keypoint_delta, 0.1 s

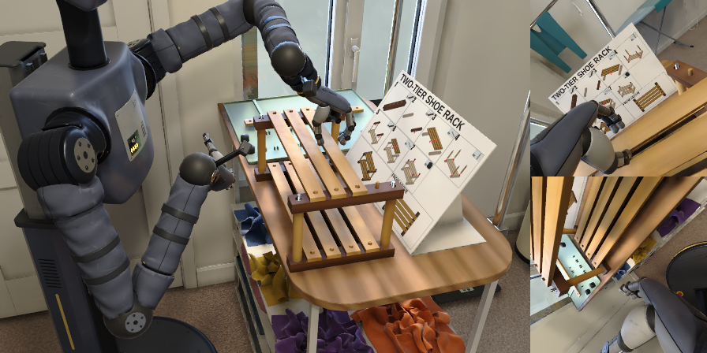R -117 660 1104, -18 0 98, 41 91 8, 96, tips 15 -12 123, 21 106 124, 4 106 125, -13 107 122, -28 104 102. L 150 600 1078, 0 100 -1, -98 -1 -22, 35, tips 15 -21 124, 24 -71 125, 6 -71 126, -10 -40 60, -22 -40 55. Base. Camera 806, 0 55 84, 100 1 0

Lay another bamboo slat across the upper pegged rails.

R500500500t500500500i500500500m500500500r500500500l500500500 L500497500496500499505500501t500501500i500499500m500496500r500500502l501500502
